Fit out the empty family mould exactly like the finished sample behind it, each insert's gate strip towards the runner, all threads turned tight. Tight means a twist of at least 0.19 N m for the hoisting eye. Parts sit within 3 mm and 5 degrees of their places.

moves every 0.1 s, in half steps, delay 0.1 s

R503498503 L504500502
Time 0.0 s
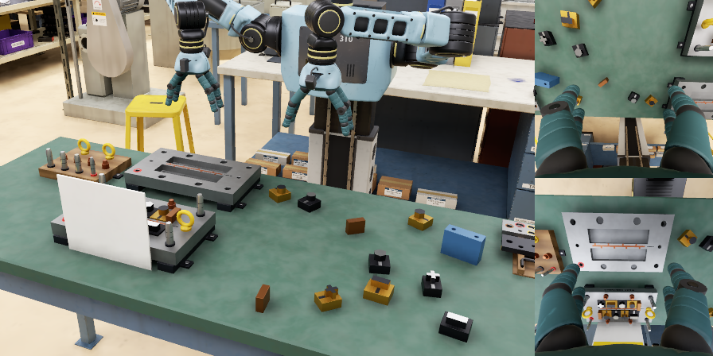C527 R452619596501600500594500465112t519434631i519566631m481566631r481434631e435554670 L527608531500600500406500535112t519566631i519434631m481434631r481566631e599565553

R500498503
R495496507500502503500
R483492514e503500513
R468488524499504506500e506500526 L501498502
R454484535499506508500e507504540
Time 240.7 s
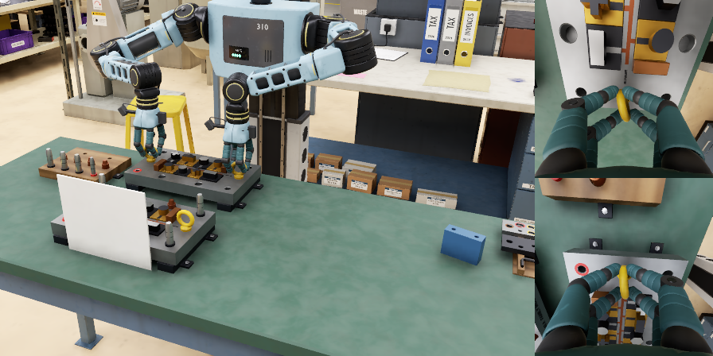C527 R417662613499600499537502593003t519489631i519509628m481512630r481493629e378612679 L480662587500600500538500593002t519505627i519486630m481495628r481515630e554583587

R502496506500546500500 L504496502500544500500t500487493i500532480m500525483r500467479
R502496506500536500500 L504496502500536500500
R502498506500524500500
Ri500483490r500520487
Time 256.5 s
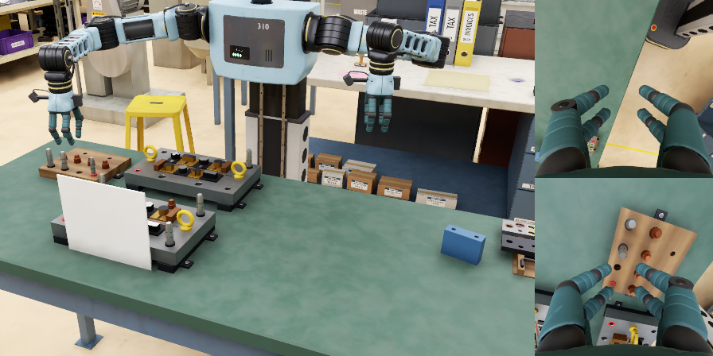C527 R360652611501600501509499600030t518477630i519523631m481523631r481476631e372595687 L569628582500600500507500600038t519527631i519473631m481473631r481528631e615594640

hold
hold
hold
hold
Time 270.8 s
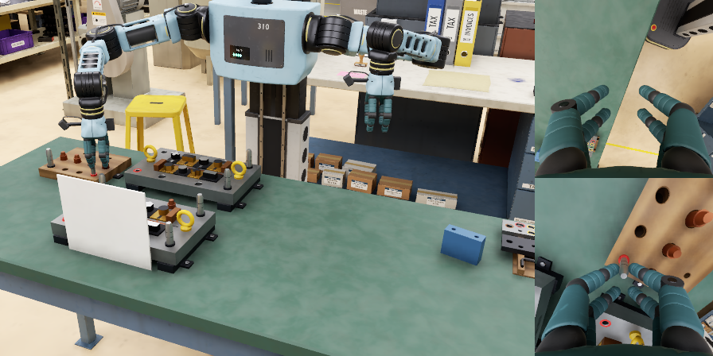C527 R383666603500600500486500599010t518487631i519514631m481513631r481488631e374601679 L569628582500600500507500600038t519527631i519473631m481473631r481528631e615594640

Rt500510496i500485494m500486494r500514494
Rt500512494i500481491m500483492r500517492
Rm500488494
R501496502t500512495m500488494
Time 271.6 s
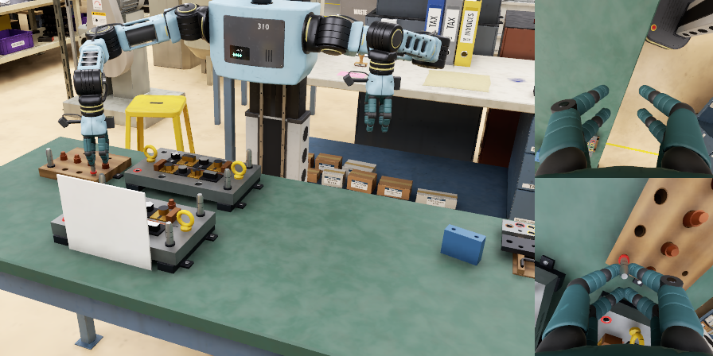C527 R383663603500600499486501599006t518490630i519512630m481506628r481495628e374600679 L569628582500600500507500600038t519527631i519473631m481473631r481528631e615595640

R537412501500460500500
R564422499501444502500
R587446496501432502500i500483492m500489495r500511495
R603470496501424502500
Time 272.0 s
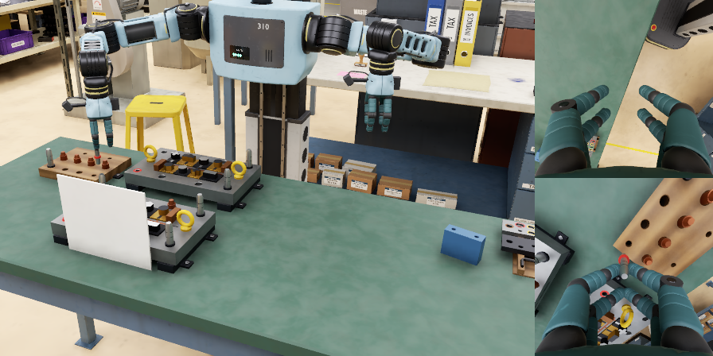C527 R389651602500600499464501593006t518490630i519512630m481506628r481495628e374596679 L569628582501600500507500600038t519527631i519473631m481473631r481528631e615594640

R607490495501424502500
R608504496502430499500t500510496m500490495r500510495
R593516496502442499500i500484493
R568526498502458499500
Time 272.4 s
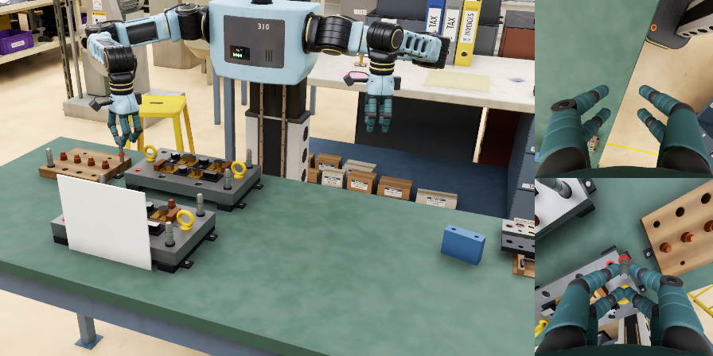C527 R406649601499600500430500572006t518489630i519512630m481506628r481494628e376596673 L569628582501600500507500600038t519527631i519473631m481473631r481528631e615594640

R541526500500474500500m500491495r500509495
Ri500485493m500491496r500509496
hold
hold
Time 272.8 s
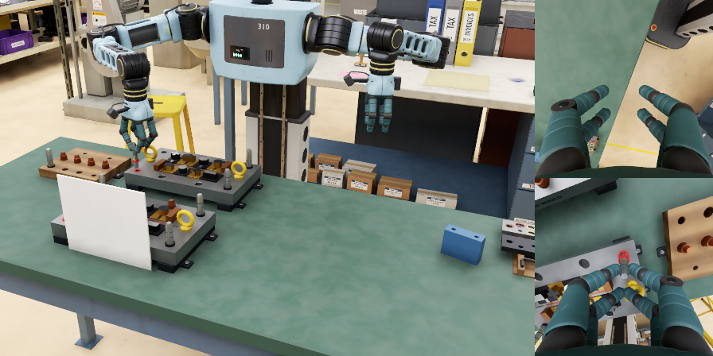C527 R413653600499600500420500560006t518489630i519512630m481506629r481494629e378598669 L569628582500600500507500600038t519527631i519473631m481473631r481528631e615594640

hold
R500500503t500509497i500485494m500492496r500508496
R503504503
R503508503501500502500i500486494
R503508503t500508497i500487494m500493497r500507497
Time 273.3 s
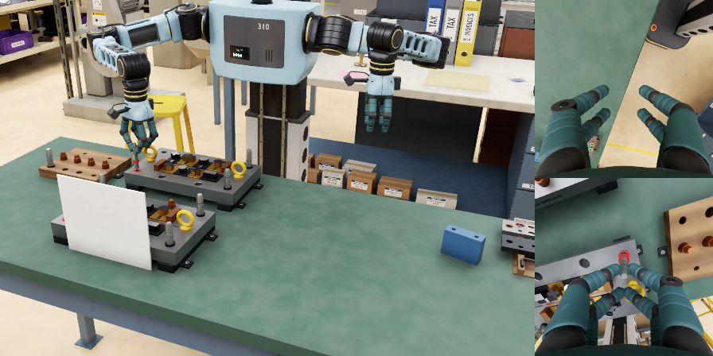C527 R413653601500600500420500560006t518489631i519512631m481506629r481494629e378598669 L569628582500600500507500600038t519527631i519473631m481473631r481528631e615595640

R500508503i500488495m500494497r500506497
R500508503t500507497i500489495m500495498r500505498
R500508503t500506497m500496498r500504498
R500508503i500490495
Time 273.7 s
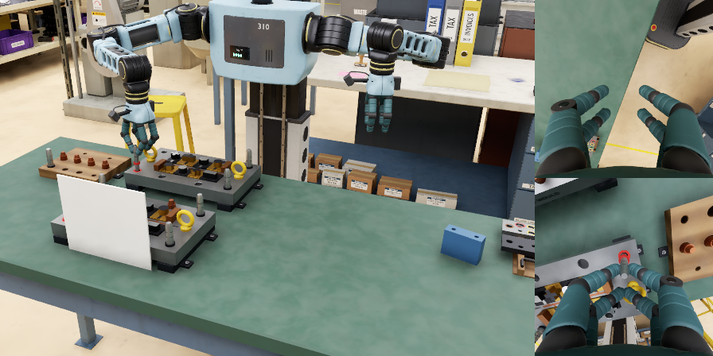C527 R413654601499600500420499560007t518489631i519512631m481506629r481494629e378599668 L569628582500600500507500600038t519527631i519473631m481473631r481528631e615594640

R500508503i500490496m500496498
R500510503t500508497i500488495m500494497r500506497
R500510503t500509497i500485494m500491496r500509496
R500512503t500510496i500484493m500491495r500509495
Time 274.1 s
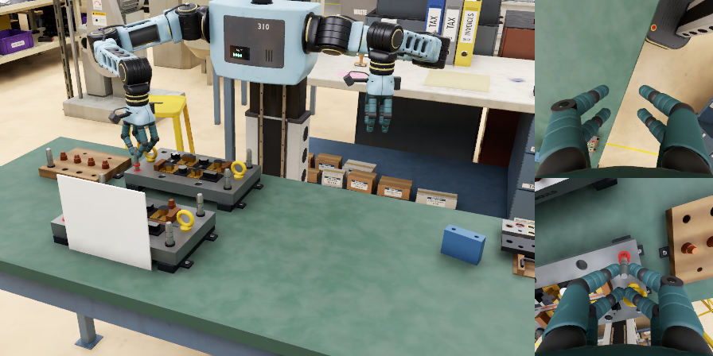C527 R414656601499600501420499560007t518489630i519512630m481506629r481494629e378600668 L569628582500600500507500600038t519527631i519473631m481473631r481528631e615595640

R500512503
R500510503t500509496i500485494m500492496r500508496
R498510501
R498510501
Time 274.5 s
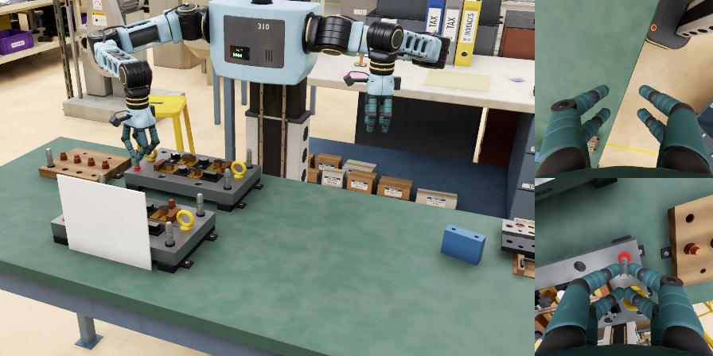C527 R414658601499600501420499560006t518489631i519512631m481506628r481494628e379600669 L569628582500600500507500600038t519527631i519473631m481473631r481528631e615595640

R500510503
R500508503e500494497
Re500494497
hold
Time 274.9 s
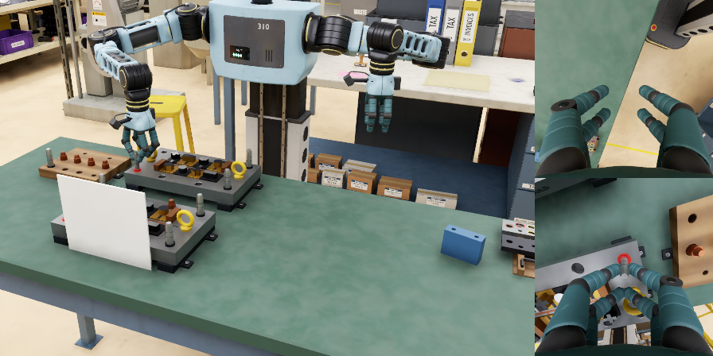C527 R413660601499600500420499560006t518490630i519512631m481506628r481494628e379601668 L569628582500600500507500600038t519527631i519473631m481473631r481528631e615594640

hold
hold
Rt500505498i500492497m500496498r500504498
R500500503t500501500i500499500m500499500r500501500
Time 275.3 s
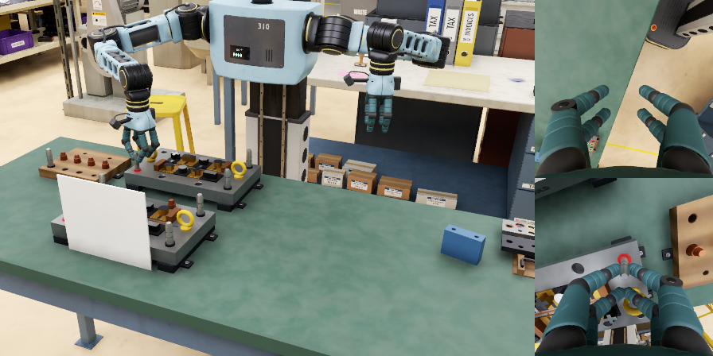C527 R413660601499600500420499560006t518490630i519512631m481506628r481494628e379600668 L569628582500600500507500600038t519527631i519473631m481473631r481528631e615594640

R500498503t500498500i500502500m500502500r500498500
R500492503t500496500i500504500m500504500r500496500
R500476503t500490500i500509500m500510501r500490501
R497454503t500488500i500511499m500513501r500487501
R487426506502506499500t500492500i500507500m500512502r500488502
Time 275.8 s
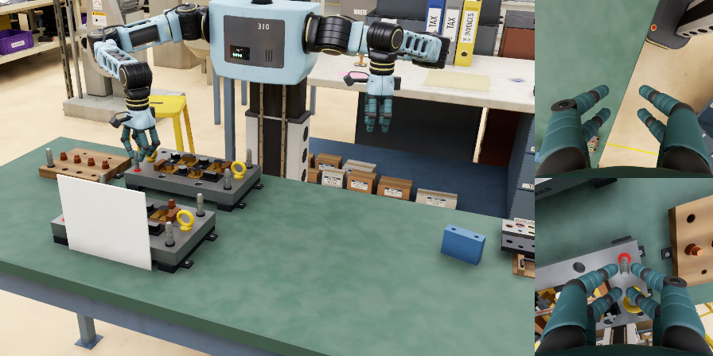C527 R413658601499600500420499560020t518483631i519518631m481512629r481488629e378599668 L569628582500600500507500600038t519527631i519473631m481473631r481528631e615594640

R469408510502512499500r500491501
R433422519500522500500m500505501r500495501
R396454528500530500500
R370482534500538500500
